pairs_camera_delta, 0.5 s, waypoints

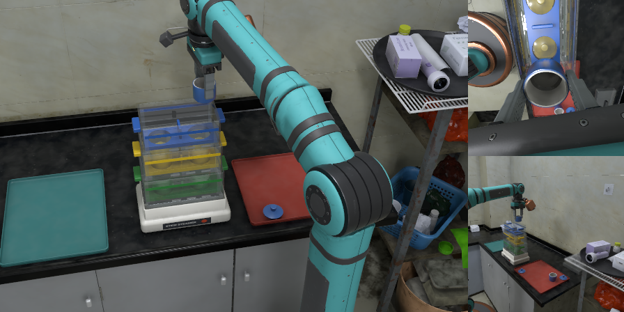R -71 -166 1381, -2 76 65, -37 -61 70, 55. Base. Camera 1893, 2 -76 -65

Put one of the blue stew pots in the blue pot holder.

position x=-15 y=+16 z=+7 rotation rx=-0.3 ry=+0.2 rz=+0.7 grip=-10 | base forward=+0 left=+0 turn_left=+0.0
